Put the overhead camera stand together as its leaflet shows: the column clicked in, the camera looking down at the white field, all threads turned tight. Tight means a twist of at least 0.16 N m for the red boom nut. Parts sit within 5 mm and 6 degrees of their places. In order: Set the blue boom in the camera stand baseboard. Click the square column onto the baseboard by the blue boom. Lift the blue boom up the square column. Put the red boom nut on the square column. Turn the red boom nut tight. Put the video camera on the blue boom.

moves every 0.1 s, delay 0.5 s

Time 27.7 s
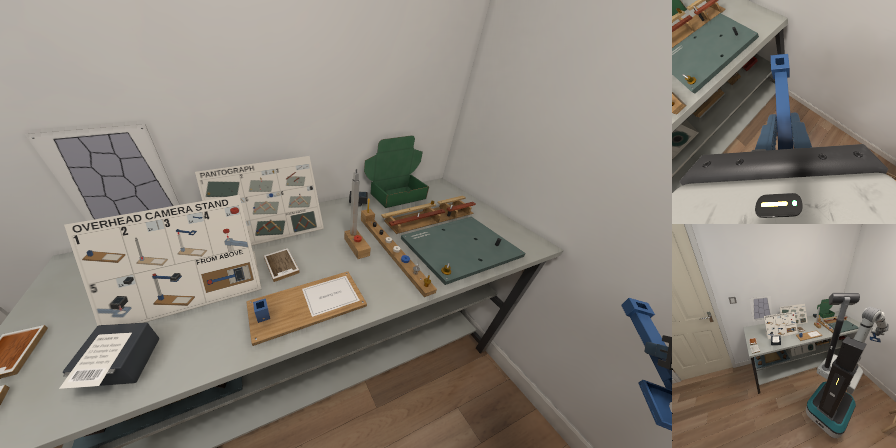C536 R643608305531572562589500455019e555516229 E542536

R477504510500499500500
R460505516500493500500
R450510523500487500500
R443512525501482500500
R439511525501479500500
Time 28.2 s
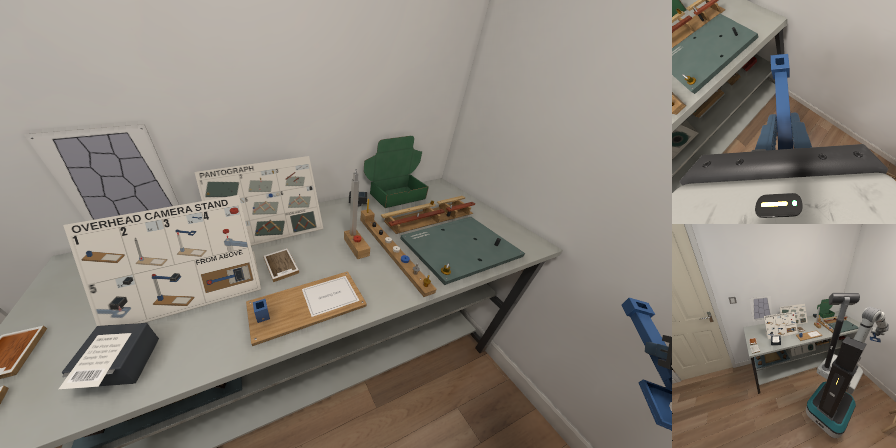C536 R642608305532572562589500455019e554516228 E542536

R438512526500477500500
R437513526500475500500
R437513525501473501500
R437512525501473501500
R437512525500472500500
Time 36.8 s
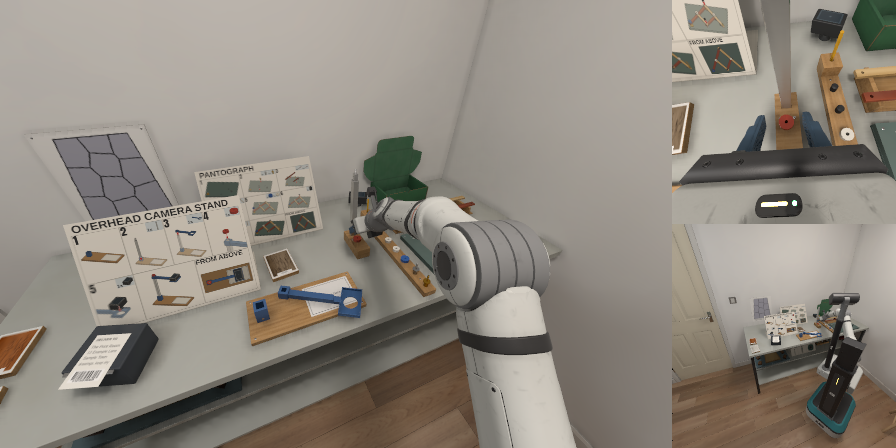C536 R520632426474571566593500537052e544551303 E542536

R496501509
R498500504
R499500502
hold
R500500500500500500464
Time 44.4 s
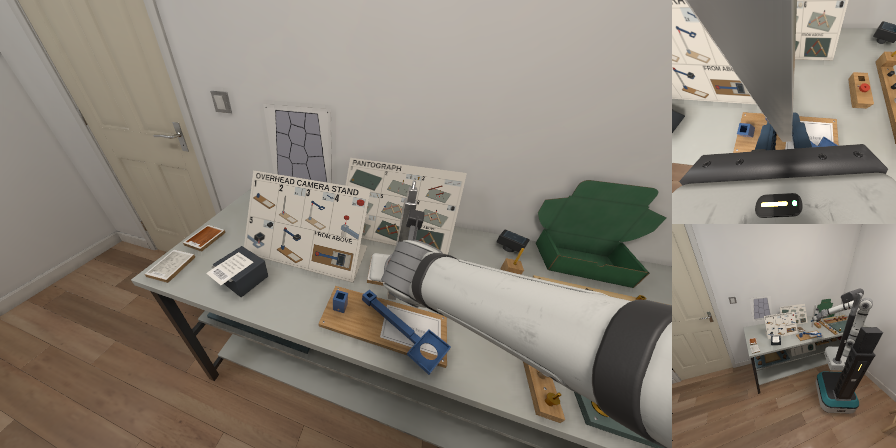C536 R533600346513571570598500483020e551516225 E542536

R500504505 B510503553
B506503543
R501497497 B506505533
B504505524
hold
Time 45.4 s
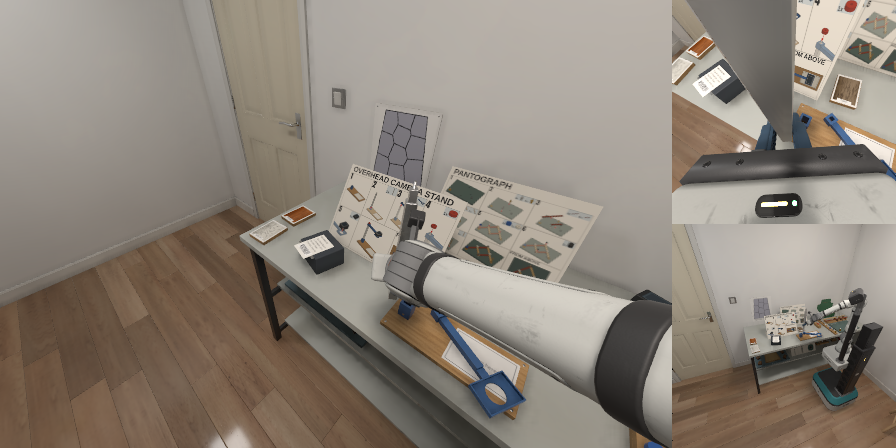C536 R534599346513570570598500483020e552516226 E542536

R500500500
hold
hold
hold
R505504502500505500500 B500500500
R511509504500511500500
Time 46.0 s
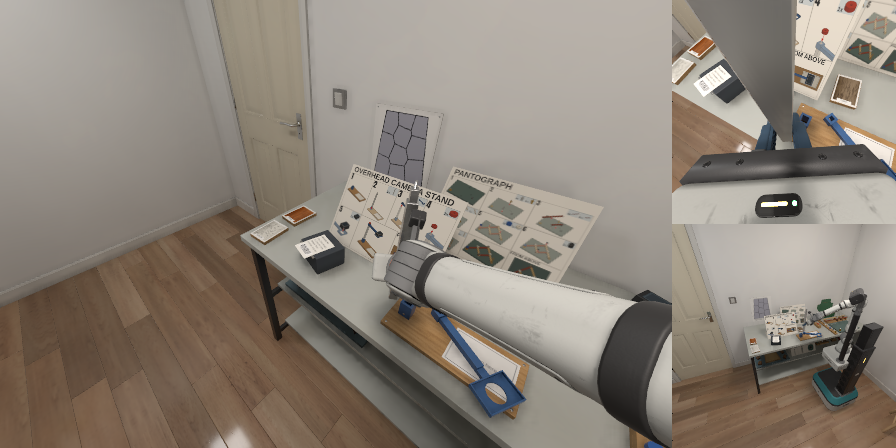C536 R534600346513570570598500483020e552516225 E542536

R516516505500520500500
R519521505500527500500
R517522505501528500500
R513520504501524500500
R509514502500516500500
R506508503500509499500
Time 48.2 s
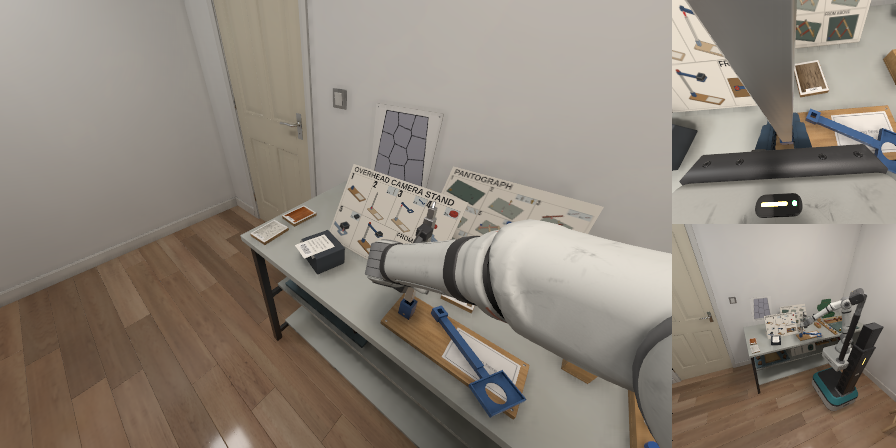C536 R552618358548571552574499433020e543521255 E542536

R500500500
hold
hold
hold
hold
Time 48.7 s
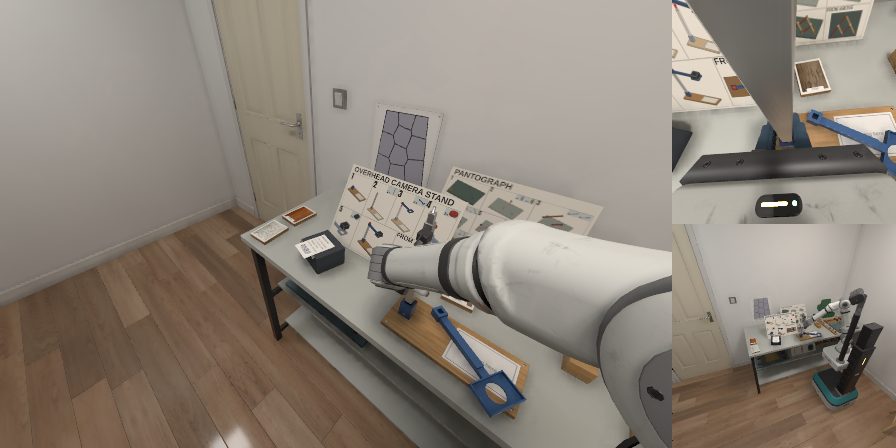C536 R552621358548571552574499433020e543521256 E542536

R500500500
R499502500500499500500
R499504500
R500505500
R500505500
R500505500
R500505500
R500505500
R500505500
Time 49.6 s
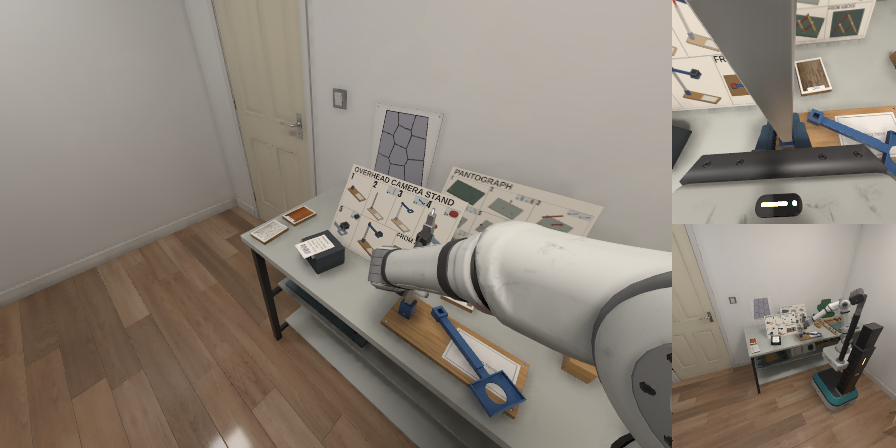C536 R552622358547571552575499434020e543521257 E542536

R500504500
R500505500
R500505500
R500505500
R500505500
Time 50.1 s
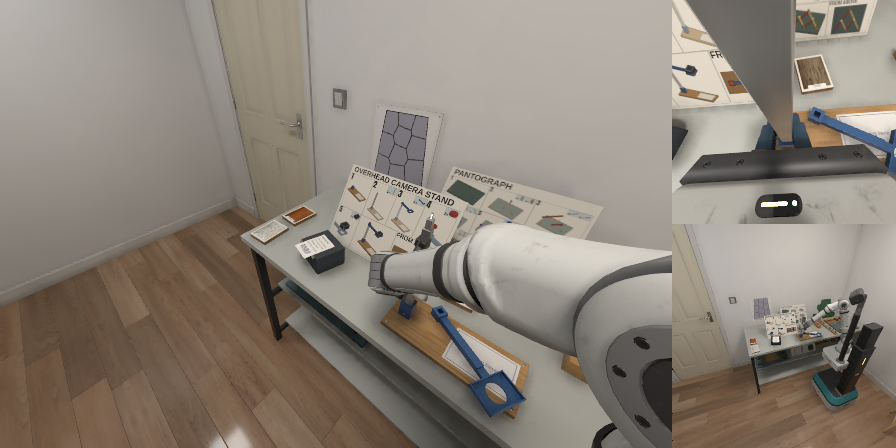C536 R552625358547571552575499434020e542522259 E542536

R500505500
R500505500
R500505500
R500505500
R500504500
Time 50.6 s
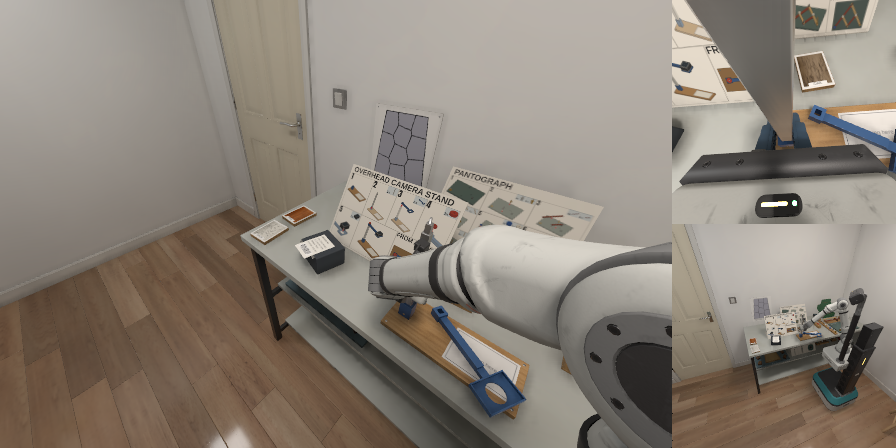C536 R552628358547571552575499433020e542523261 E542536

R500504500
R500505500
R500505500
R500505500
R500505500
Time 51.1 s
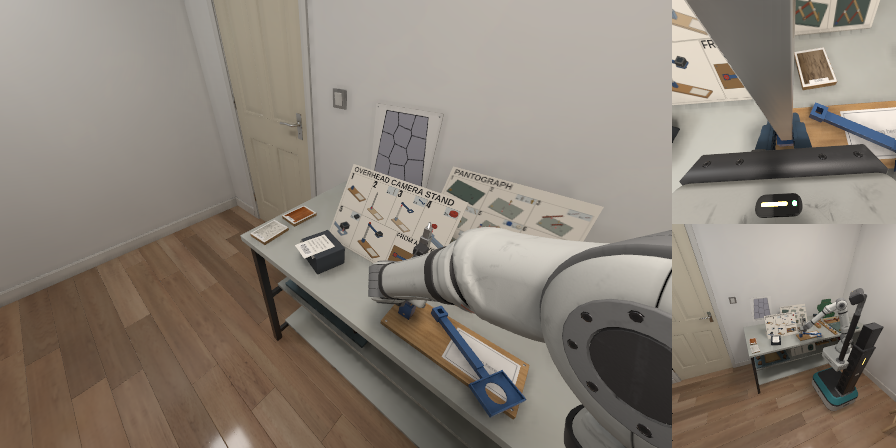C536 R552631358547571552575499434020e541523263 E542536

R500505500
R500500500
hold
hold
hold
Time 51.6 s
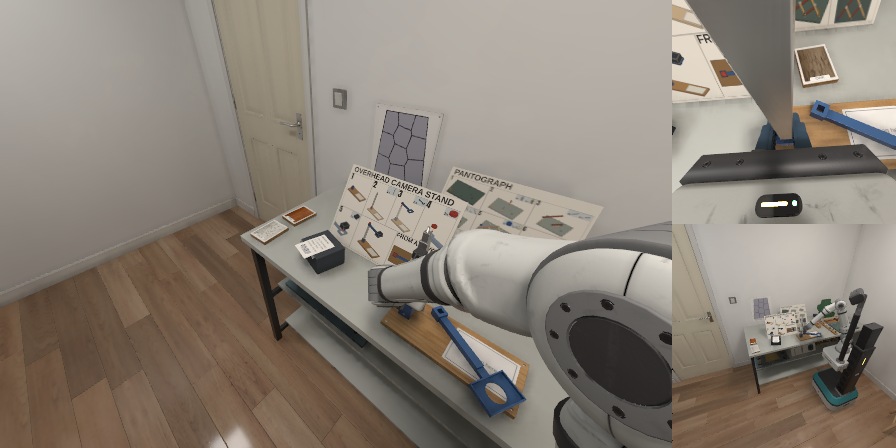C536 R552634358547571552575499434020e541524265 E542536

hold
hold
R500502500
R500504500
R500506500
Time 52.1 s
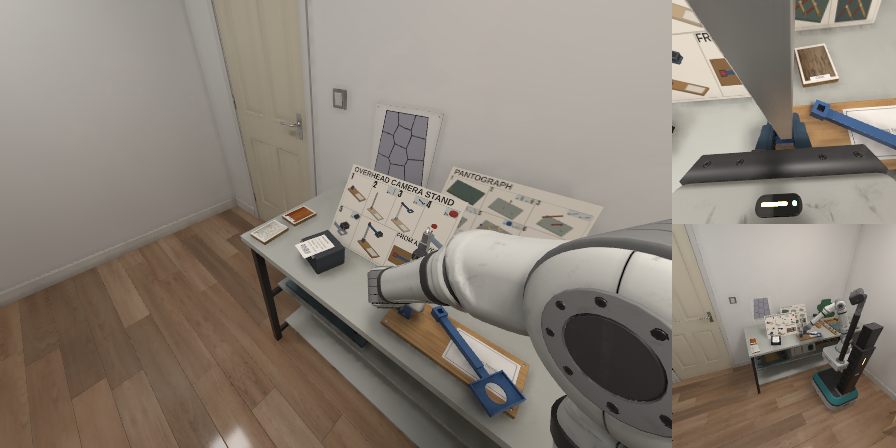C536 R552634358547571552575499434020e541524265 E542536

R500508501
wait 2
R500504501
R500501501
R500499501
R500497501
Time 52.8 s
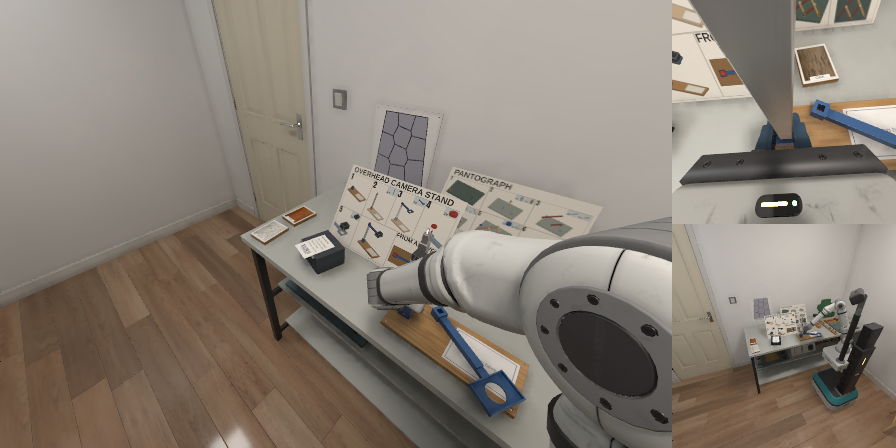C536 R552634359548570553575499433020e541525266 E542536

hold
hold
hold
R500498501500500500520
R500499501
hold
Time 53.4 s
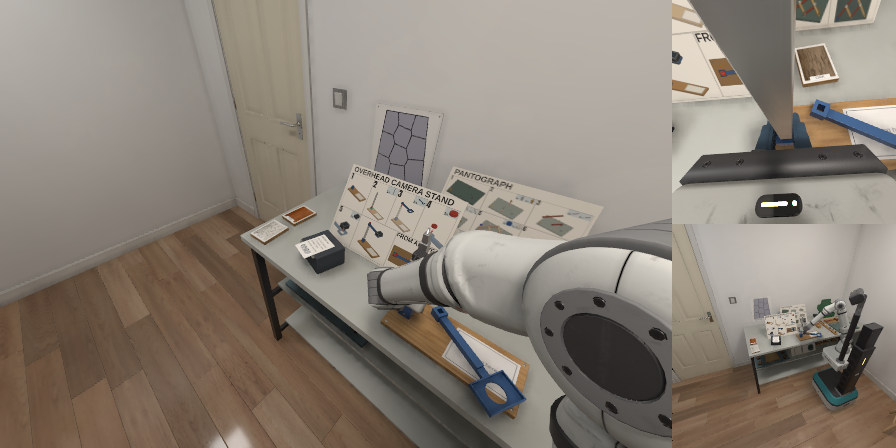C536 R552634358548571553575499433020e541524265 E542536

hold
hold
hold
hold
hold
E492501
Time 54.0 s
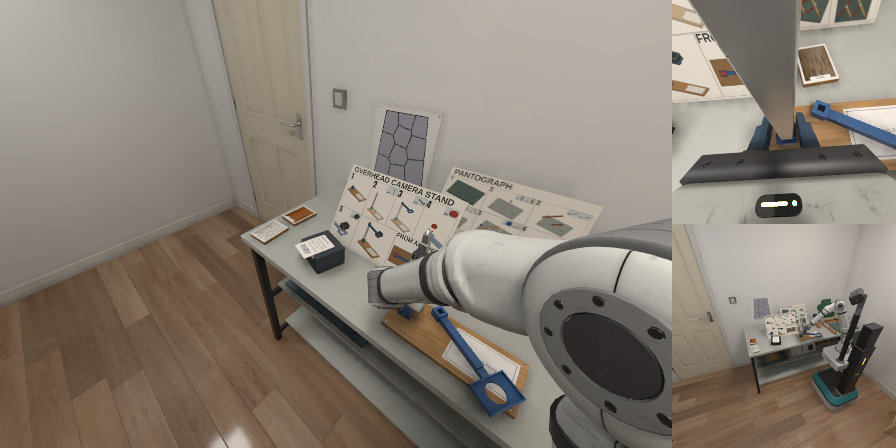C536 R552634358547571552575499433040e541524265 E542536

E469502
E436504
E405505
E387506
E386505
E404505
E437503
hold
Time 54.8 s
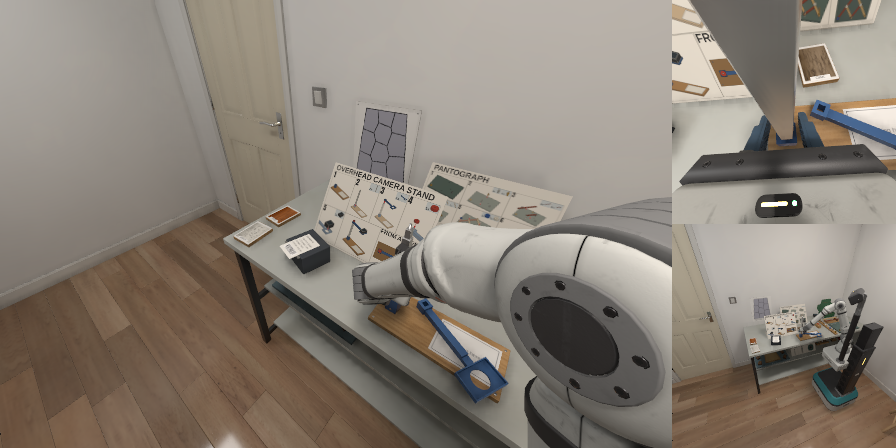C536 R538634363541571557581499442040e536524270 E536536

hold
hold
hold
hold
hold
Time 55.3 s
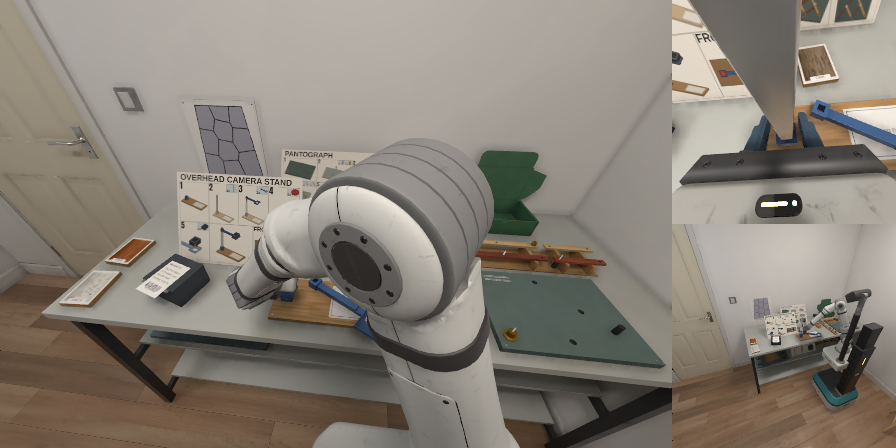C538 R462633363506571571600499492040e509524282 E505538

R500498490
R499496479499500500500
R499495471
R500496470497502502505
R508498471491509505500
R517500473485515509509
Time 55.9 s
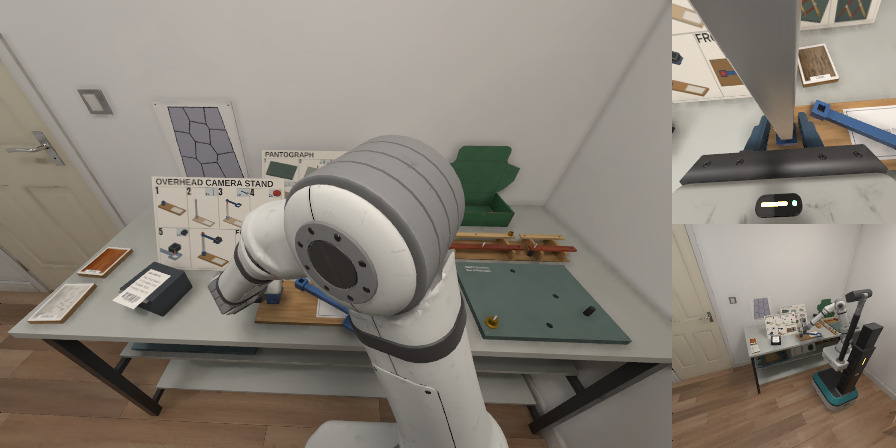C538 R456633360503571571600499497040e507523281 E502538

R522502479481519512500
R524502486480522514503
R523502492480525516500
R522501496481526517504
R519501500483526518500
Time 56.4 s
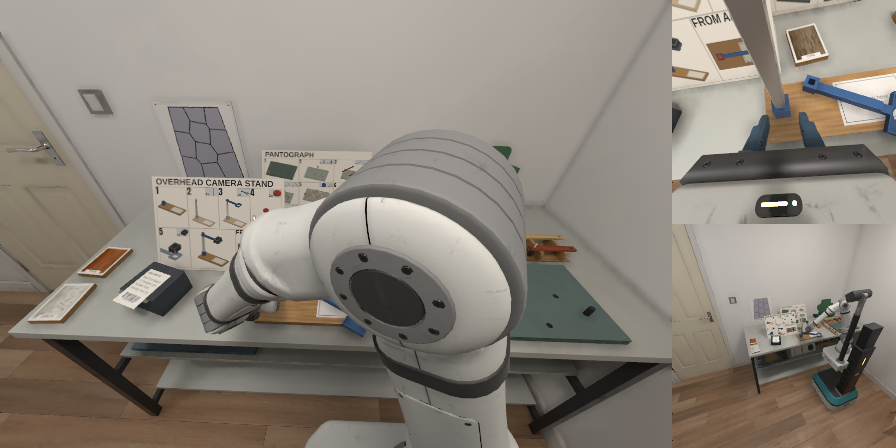C538 R458631346505577564599504488046e512520276 E502538

R517501504484526519504
R513499509486527520500
R510498512487527520500
R508498515489526521500
R506497518491526521500
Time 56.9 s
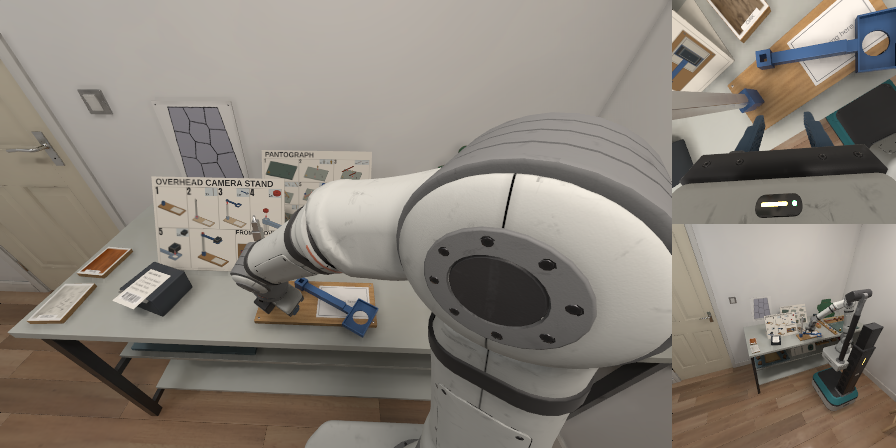C538 R471632340498596528576520438056e525517273 E502538

R504497519492526520500
R503497521493526520503
R504497523495525519500
R506498523496525518500
R508502522496526517500
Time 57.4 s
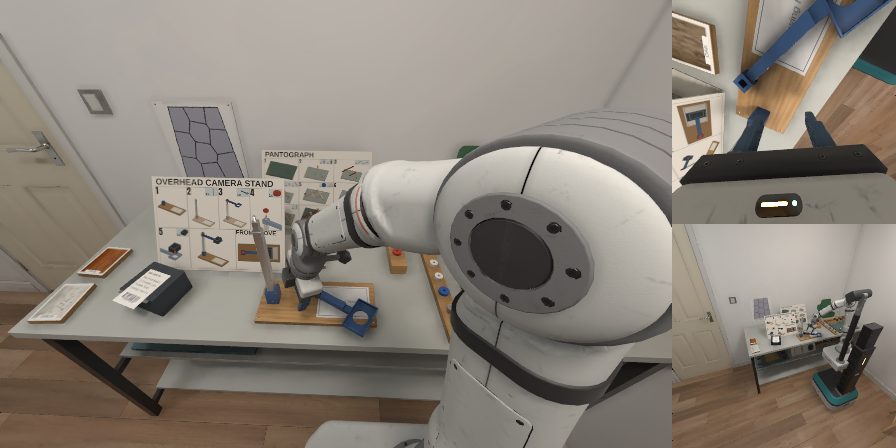C538 R477631348471595514527522406060e530517276 E502538

R510506522496525515500
R508511517496521511500
R505513512496516508500
R501511507497510505500
R499507504498506503500
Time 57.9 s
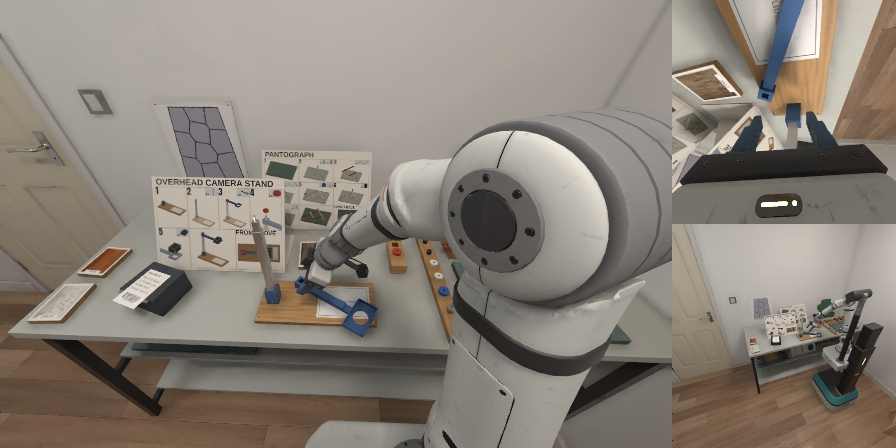C538 R480631360449582525474512404063e532518281 E502538

R498503502499503502500
R498502501
R499501500
hold
hold
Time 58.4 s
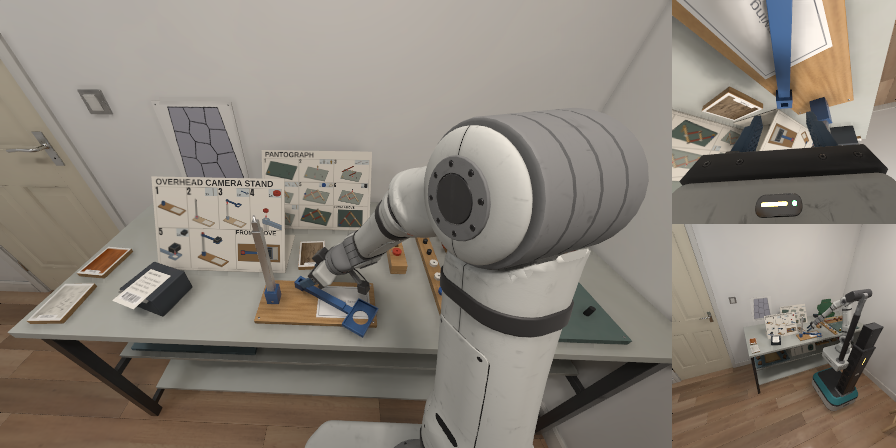C538 R482636365446577534449501414063e531519287 E502538

hold
R496507502499501500500
R492514504499501500497
R490520506
R489521506
R489520506500501500500
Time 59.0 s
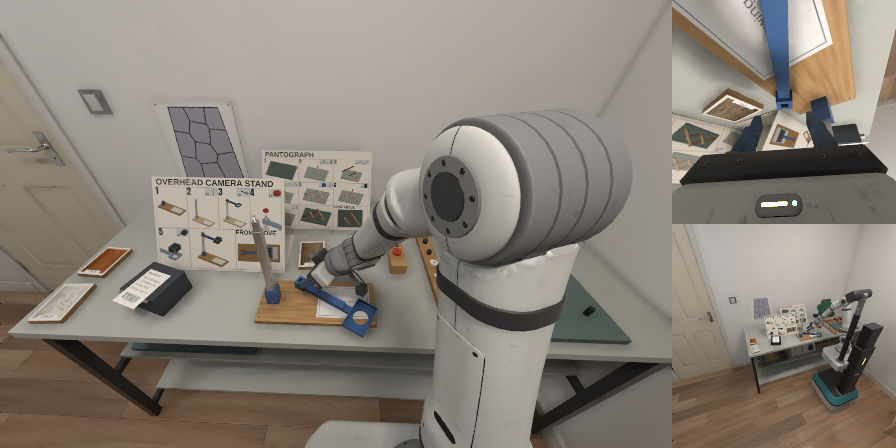C538 R482637366445576534448500415063e531520288 E502538

R490517506
R493512504
R496507503
R498503501500500500486
hold
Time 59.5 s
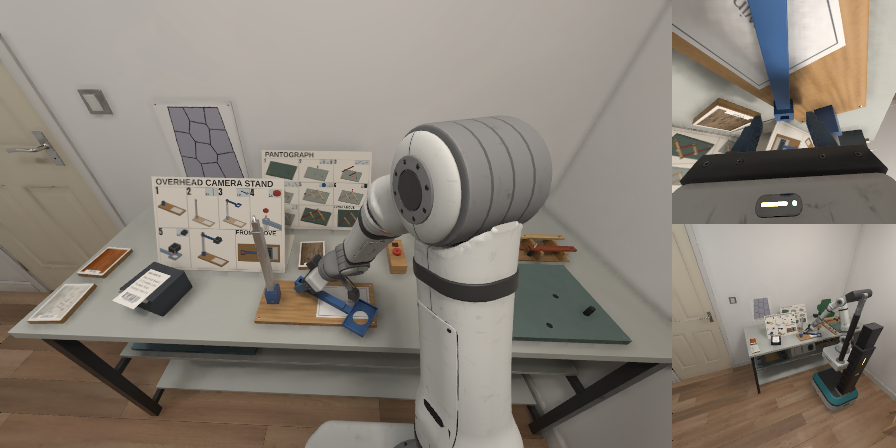C538 R477646368446577534447499415063e527523297 E502538

hold
hold
hold
hold
R500500500500500500460
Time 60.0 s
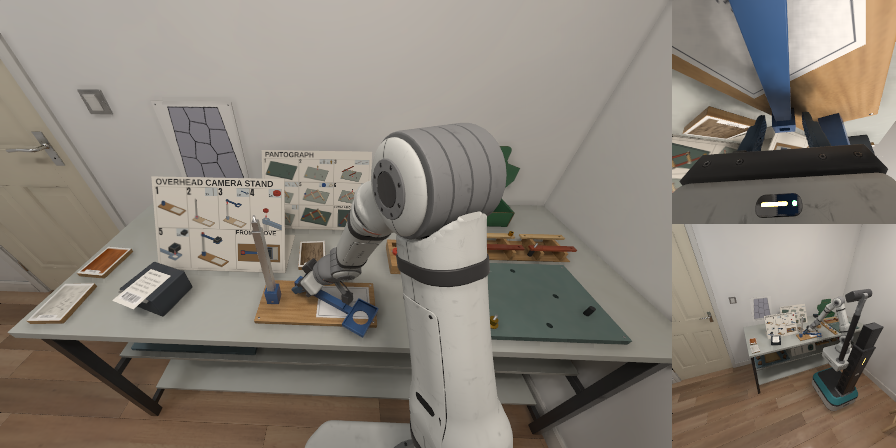C538 R474651370446577534446500416047e523526303 E502538

R500500500500500500460
R500500500500500500460
R500500500500500500465
hold
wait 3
R500489500
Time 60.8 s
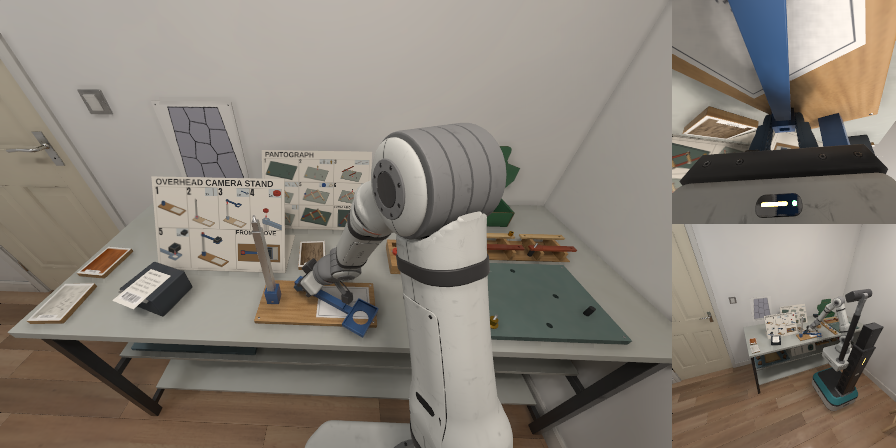C538 R474651370446577534446500416030e523526303 E502538

R501479499
R501471497
R501466495
R502458488
R504450481500499500500
R504445480500498500500
R502444484499495499500
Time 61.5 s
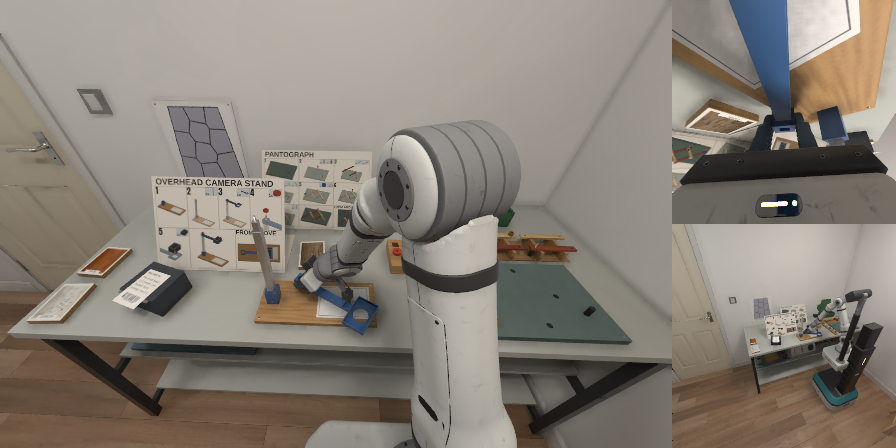C538 R474645370446577534446500416030e525523296 E502538

R500442489499489499500
R499440494499483500500
R498439496500480500500
R497440496500478500500
R497443495499479500500
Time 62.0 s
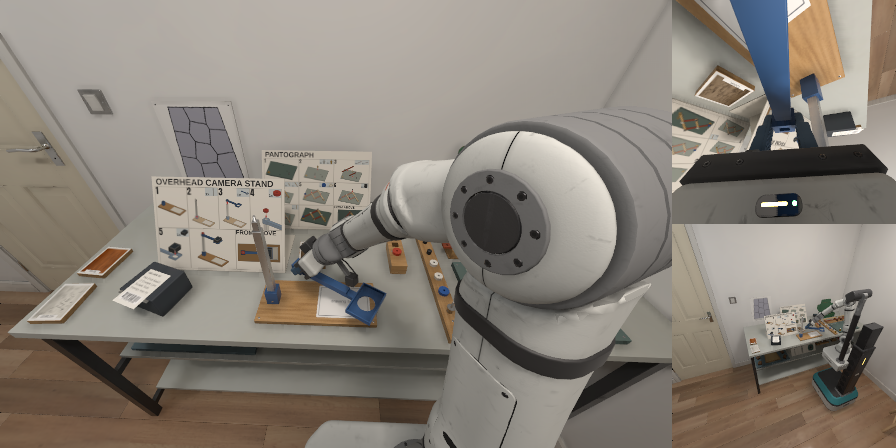C538 R476619362445576534448500415030e535516271 E502538

R497448496499482500500
R498458497500486500500
R498470497500491500500
R499482498
R499490499500498500500
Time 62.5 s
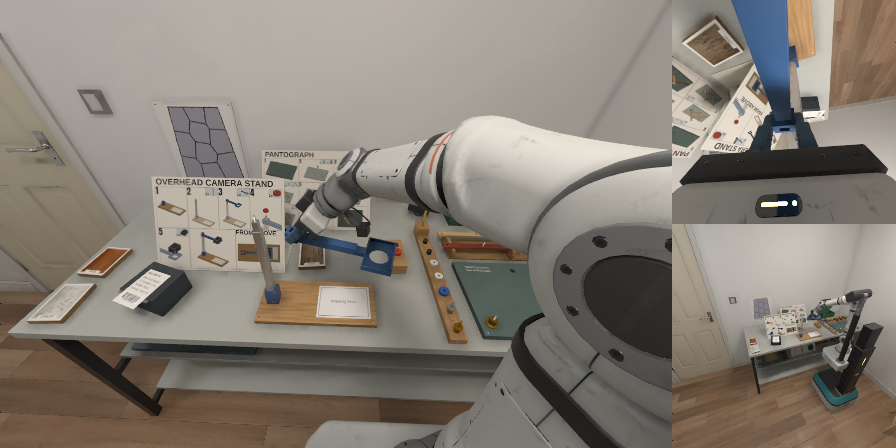C538 R475587359437577514478500402030e537516265 E502538

R500495500
hold
R500499500
hold
hold
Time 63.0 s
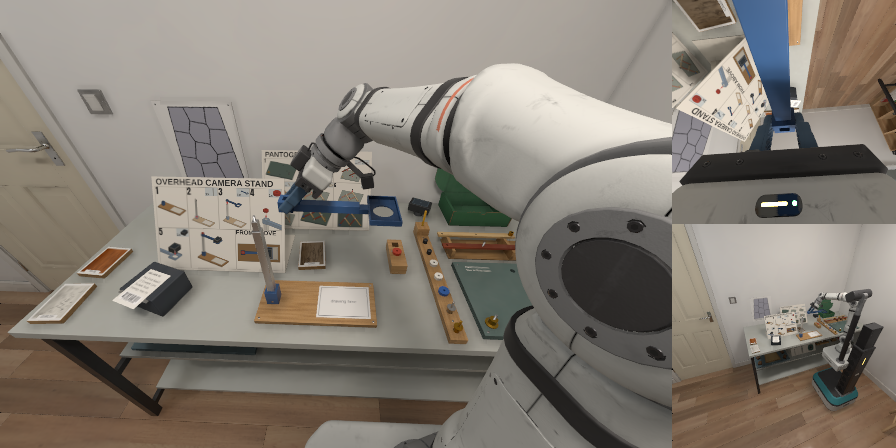C538 R474570358436577502495499400030e537516267 E502538

hold
R490499500
R480500501500500499500
R475501501
R474501501
R474502501
R475506501500501499500
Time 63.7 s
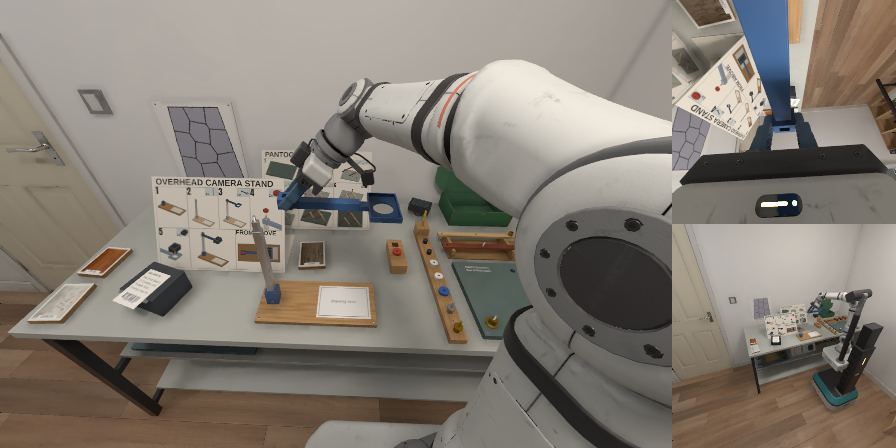C538 R473569358436576502496499400030e537516267 E502538

R481512501
R489516500
R495515500
R499510500499500499500
R501505500
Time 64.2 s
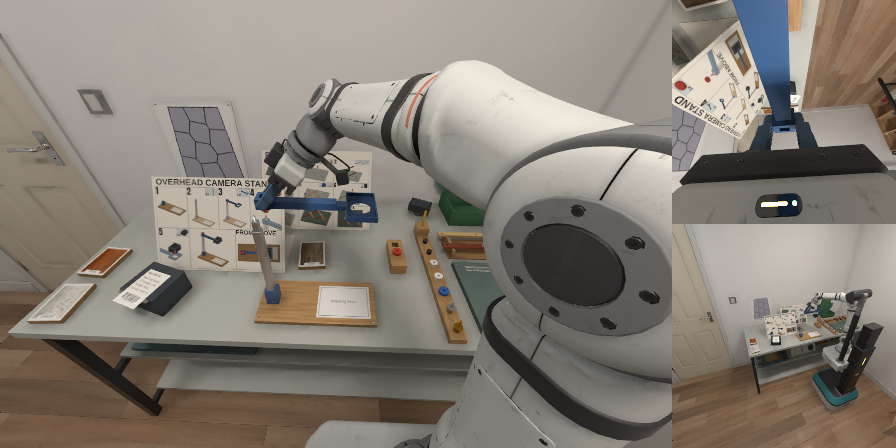C538 R459570359436577502496499400030e534516272 E502538

R501502500
hold
R500500500
hold
hold
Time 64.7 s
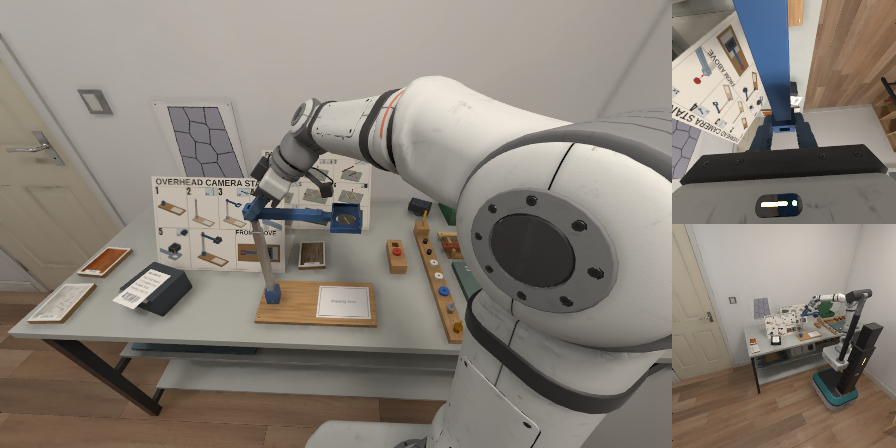C538 R455577359437577502495499400030e532517274 E502538

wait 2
R501501500501500500500
R501502499
R501502499
R500501500
R500501501
R501502500
R501504500
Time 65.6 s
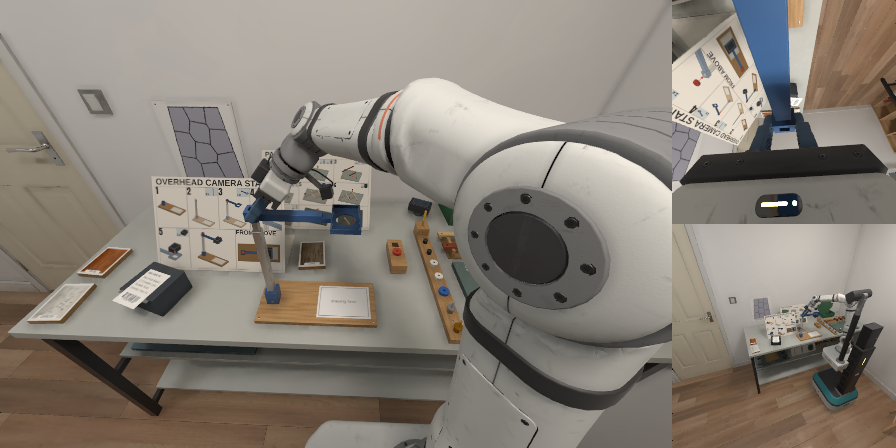C538 R455578359437577502496499400030e532517274 E502538

R500504500
R500505500
R500505500
R500505500
R500505500
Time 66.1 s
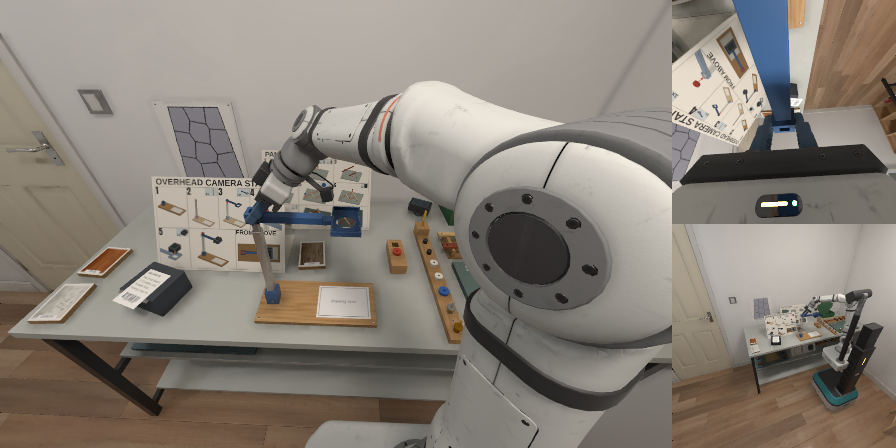C538 R455580359437577502496499400030e532517274 E502538

R500505500
R500505500
R500505500
R500505500
R500505500
